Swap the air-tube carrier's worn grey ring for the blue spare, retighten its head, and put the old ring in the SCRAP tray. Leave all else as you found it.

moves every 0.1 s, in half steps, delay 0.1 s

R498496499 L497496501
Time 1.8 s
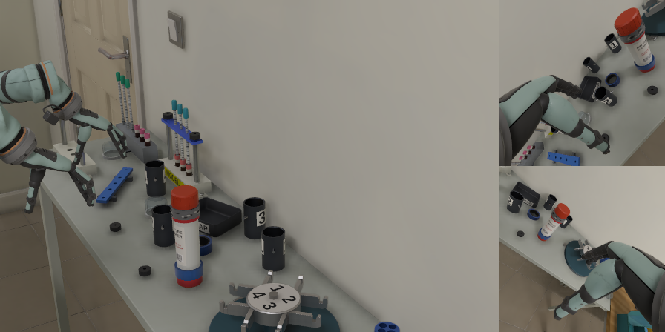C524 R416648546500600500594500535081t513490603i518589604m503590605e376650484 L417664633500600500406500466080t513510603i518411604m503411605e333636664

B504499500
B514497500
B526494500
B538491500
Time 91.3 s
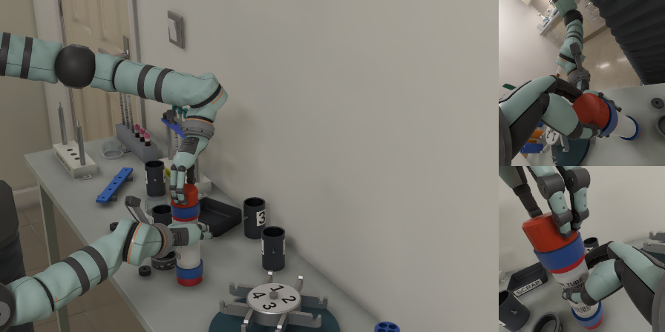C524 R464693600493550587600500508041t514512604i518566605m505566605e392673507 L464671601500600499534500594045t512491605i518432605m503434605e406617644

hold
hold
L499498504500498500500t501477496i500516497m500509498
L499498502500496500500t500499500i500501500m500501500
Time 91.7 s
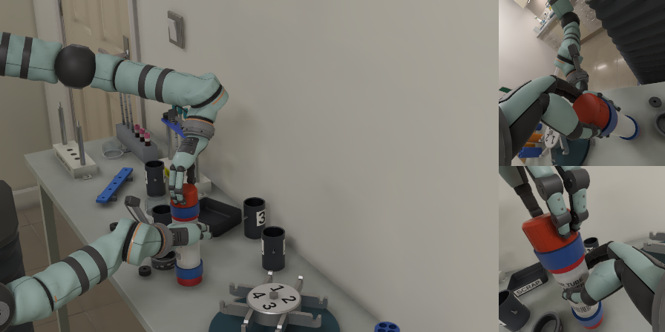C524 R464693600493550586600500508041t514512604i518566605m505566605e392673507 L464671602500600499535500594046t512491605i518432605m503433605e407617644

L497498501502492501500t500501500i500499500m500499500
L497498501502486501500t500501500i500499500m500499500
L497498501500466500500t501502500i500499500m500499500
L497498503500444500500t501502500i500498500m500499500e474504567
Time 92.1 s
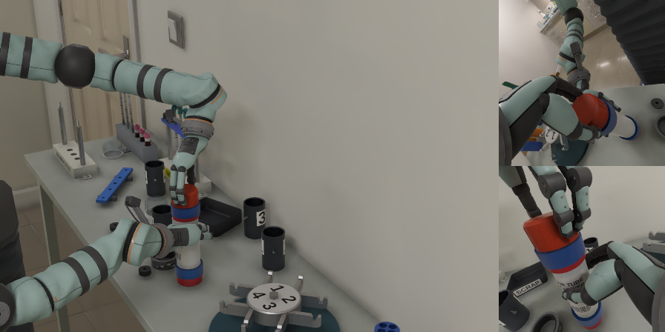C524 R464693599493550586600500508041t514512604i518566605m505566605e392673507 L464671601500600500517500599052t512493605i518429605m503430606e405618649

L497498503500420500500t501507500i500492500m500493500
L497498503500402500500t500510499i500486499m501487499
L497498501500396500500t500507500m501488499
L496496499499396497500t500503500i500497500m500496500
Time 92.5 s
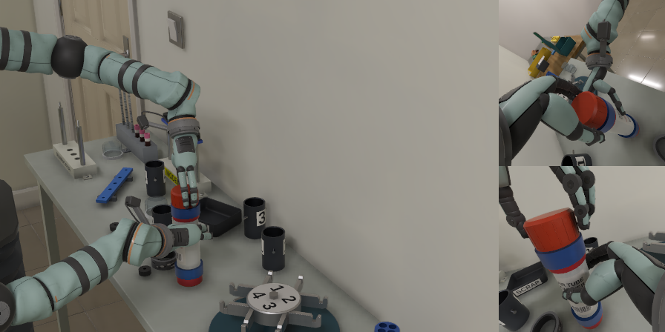C524 R464693600493550586600500508041t514512604i518566605m505566605e392673506 L464672602499600502456498590071t512501604i518416605m504419605e398615665

L495496496499400497500i500504500m500501500
L495496496496404499500m500503500
L497496497496402499500i500503500
L501496498498398499500t500498500i500502500m500502500
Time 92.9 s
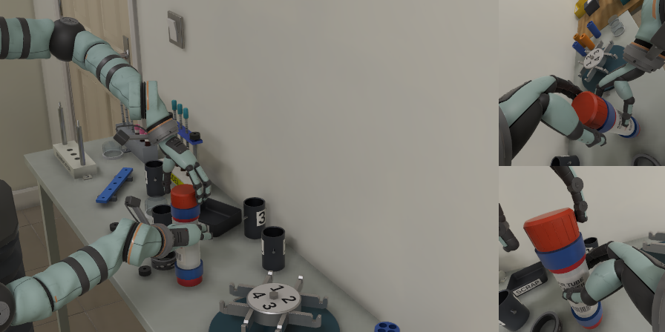C524 R464693599493550586600500508041t514512604i518566605m505566605e392673506 L463672602499600500407499536069t512502604i518420605m504420605e398610667

L501496498501396498500t500495500i500506500m500505500
L501496498501396498500i500506500m500505500e535506438
L501496498501396498500t500495500i500506500m500505500
L498498499502396501500t500495500i500506500m500505500
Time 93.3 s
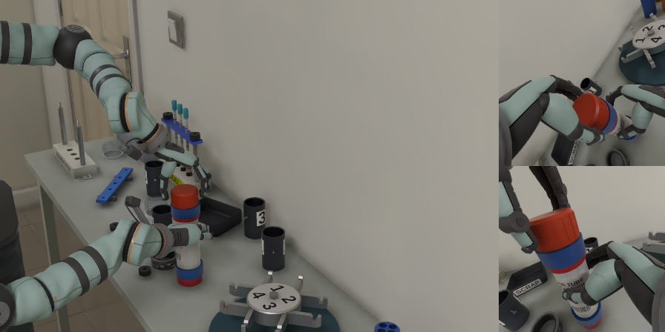C524 R464693599493550586600500508041t514512604i518566605m505566605e392674506 L464672601500600499408500460059t512497605i518426605m504425605e404611655

L498496499502406501500t500495500i500506500m500505500
L496498499502420501500t500496500i500506500m500505500e524486428
L496496499502442501500t501501500i500502500m500505500
L497496501502466501500i500500501m500505500
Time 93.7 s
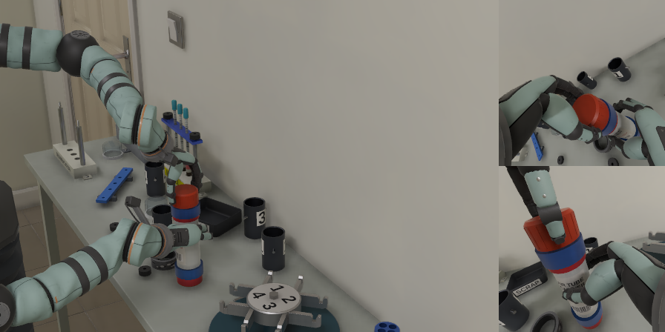C524 R464693599493550586600500508041t514512604i518566605m505566605e392674506 L464671601501600500447500415051t511494604i518431605m504431605e409609641

L497498501499500502500m500505500
L497498501499534502500t501487499i499508499m500503499
L497498501500562500500t502470495i499519496m500508498
L496498501500582500500t503457487i499527492m500513496
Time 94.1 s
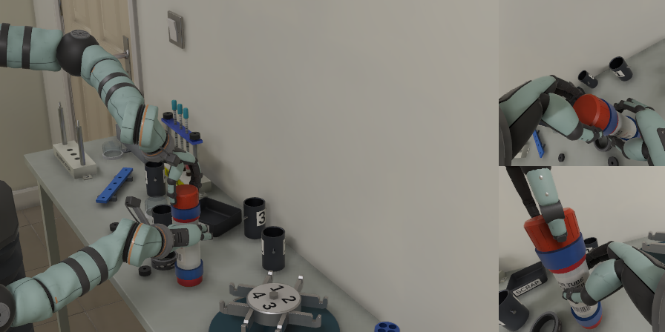C524 R464693599493550586600500508041t514512604i518566605m505566605e392674506 L464671601500600500430500428047t513493604i517432605m503433605e408610646

L495498502500590500500t503458487i500528492m501514496
L497498503498592499500t503457486i500531491m501517496
L497498501497592501500i499531491
L497498501499592502500e472490554
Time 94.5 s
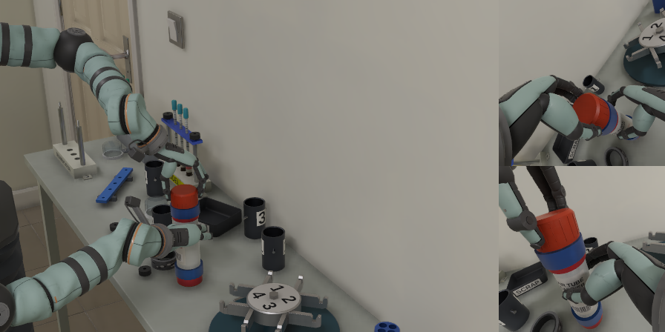C524 R464693599493550586600500508041t514512604i518566605m505566605e392674506 L463671602500600500400500498045t512491604i519432605m503434605e401612661

L498498499500580500500
L498498499498564499500t503463489i499526493m501514496
L497498501497538501500t501484498i500511499m500506499
Lt500501500i501500500m500499500
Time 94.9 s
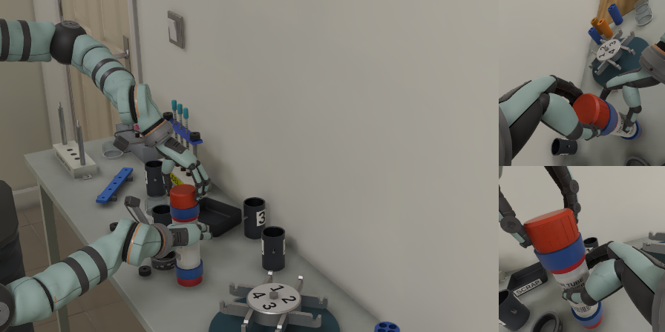C524 R464693600493550586600500508041t514512604i518566605m505566605e392674506 L464671602501600500407500537047t513491604i519432605m503433605e398610667

Lt500501500i500499500
L498498499499494502500t500502500i500499500m500499500
L498498499500480500500t500502500i500499500m500499500
L498498499500466500500t500504500i500497500m500497500
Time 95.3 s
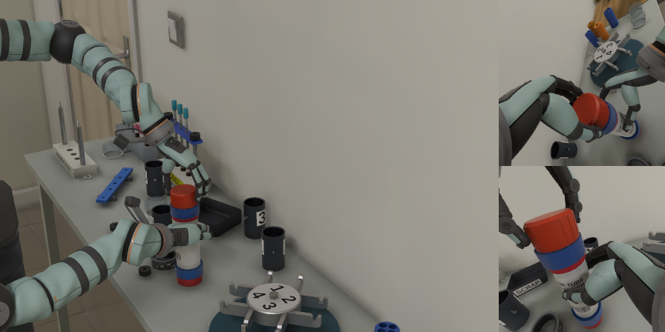C524 R464693600493550586600500508041t514512604i518566605m505566605e392673506 L464671602500600500405500531051t513494604i519429605m503430605e398611667

L498498499500450500500t500508500i499491500m500490500
L498498499500438500500t500508499i498486499m500488499
L498498499500434500500t500505500i499492500m500493500e522502461
L498496499500432500500t500498500i499501500m500502500
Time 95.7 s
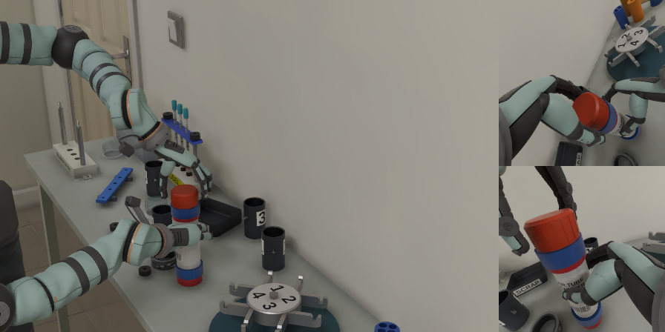C524 R464693599493550586600500508041t514512604i518566605m505566605e392673506 L463672602500600500402500482071t513502604i518417605m503420605e401612661

L499496497500430500500t500494500i500506500m500505500
L499498497502430501500m500505500
L498498499502432501500t500495500i500504500m500505500
L498498499500432500500t500494500i500505500m500505500
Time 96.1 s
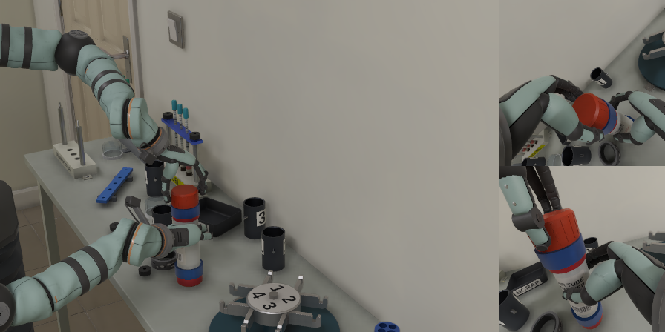C524 R464693599493550586600500508041t514512604i518566605m505566605e392673506 L463672601500600500420500440059t513496604i518423605m503425605e406612650

L498496499500438500500t500494500i500505500m500505500
L498496499502448501500t500495500i500505500m500505500
L500496500503464499500t501501500i500505500m500505500
L499498502501478498500i500505500m500505500
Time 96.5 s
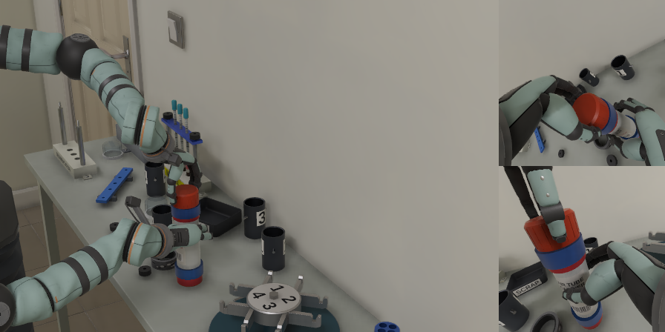C524 R464693599493550586600500508041t514512604i518566605m505566605e393673506 L464671601500600500449500414050t511493604i518429605m503431605e409611640

L497498501500490500500i500505500m501500500
Lt502486499i500506499m500503499
Lt503469495i500516498m500508498
Lt504456487i499526494m500514496
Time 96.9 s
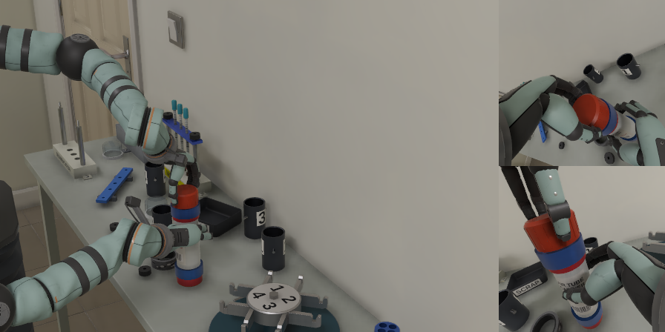C524 R464693599493550586600500508041t514512604i518566605m505566605e392673506 L463672601500600500453500412046t512491604i518431605m503433605e409611639

Lt504457486i499527493m501515496
L499496502500518500500t504457485i499529492m501517496
L499498502500542500500
L499498502498564499500e484506556
L497498501498580499500
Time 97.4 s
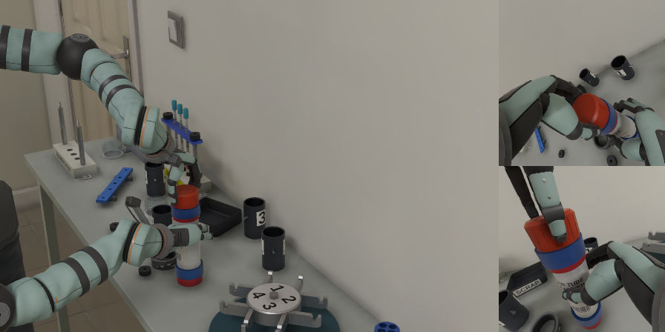C524 R464693599493550586600500508041t514512604i518566605m505566605e392673506 L464671601500600500430500429045t512490605i518432605m503433605e407612646

L497498501500566500500
L497498501500538500500
L498498499500522500500
L498498499500518500500
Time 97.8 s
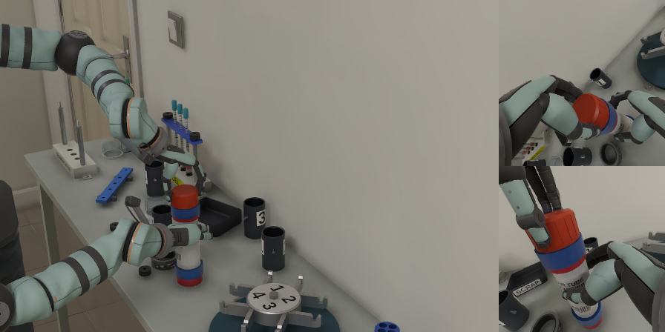C524 R464693599493550586600500508041t514512604i518566605m505566605e392674506 L463672601500600500409500458045t512490605i518431605m503433605e404613654

L498498499500518500500
L497498501498518499500
L497498501498518499500
L498498499500518500500
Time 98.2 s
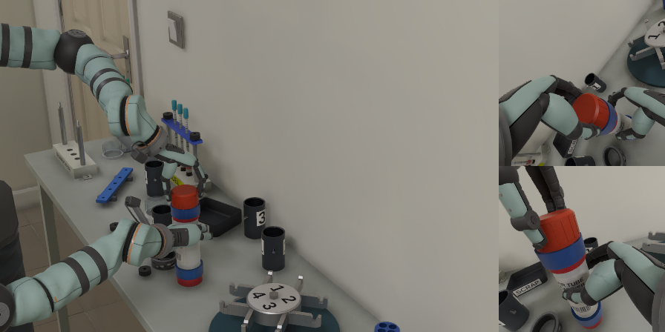C524 R464693599493550586600500508041t514512604i518566605m505566605e392674506 L463672601500600500405500469045t512490605i518431605m503433605e403613658

L498498499500518500500
R498498499 L498498499500500500500
hold
hold
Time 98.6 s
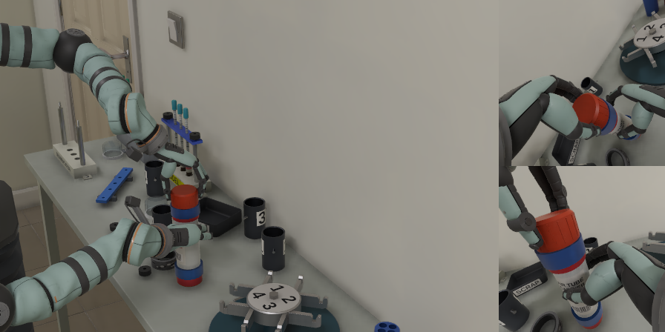C524 R464693599493550586600500508041t513512604i518566605m504566605e392674506 L464672601500600500403500474045t511490605i518432605m503433605e402613658

hold
hold
L497498501500522500500
L498498499500546500500
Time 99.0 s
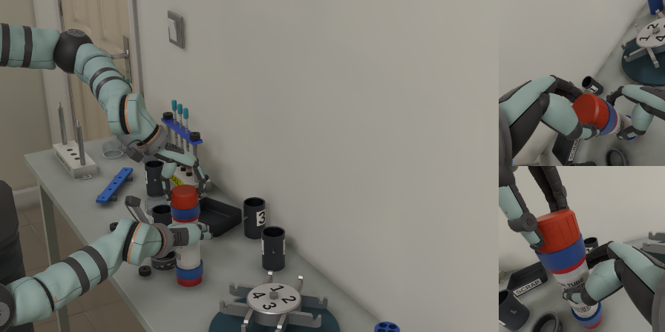C524 R464693599493550586600500508041t513512604i518566605m504566605e392674506 L464672601500600501401500486045t511490605i518431605m503433605e402613660

L497498501500554500500
L497498501498554499500
L497498501498554499500
L497498501500556500500
